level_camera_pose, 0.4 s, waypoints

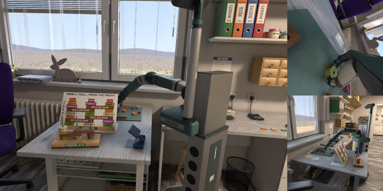R -247 562 1688, 11 91 40, -97 0 26, 36, tips 15 20 125, 24 71 126, 6 71 125. Base. Camera 1341, 1 23 97, 100 -4 0
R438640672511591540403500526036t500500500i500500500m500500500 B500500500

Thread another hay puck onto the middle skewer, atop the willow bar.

R438639672511591540403500526019t501516497i499491498m500494498
